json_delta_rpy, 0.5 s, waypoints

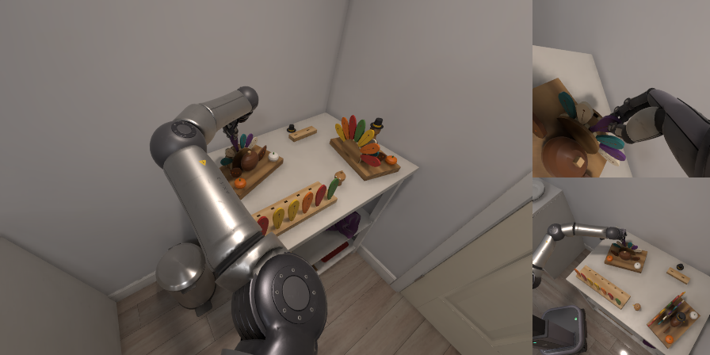R 322 -684 1022, -8 -18 -98, 91 -42 1, 1, tips 13 31 104, 20 45 105, 5 44 105, -9 36 47. Base. Head -78 45. Camera 68 -82 1454, 15 -69 -71, -98 -21 0

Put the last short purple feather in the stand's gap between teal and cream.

{"arm": {"position": {"x": -1.3, "y": -2.9, "z": -14.0}, "rotation": {"roll": 0.0, "pitch": 0.3, "yaw": 0.6}, "grip": 0.00, "thumb": {"thumb_x": 1.8, "thumb_y": 14.5, "thumb_z": -5.5}, "index": {"index_x": -2.1, "index_y": -7.0, "index_z": -2.9}, "middle": {"middle_x": 0.2, "middle_y": -7.6, "middle_z": -3.8}, "ring": {"ring_x": 0.0, "ring_y": 0.0, "ring_z": -0.1}}, "base": {"forward": 0.6, "left": 0.2, "turn_left": -0.1}}
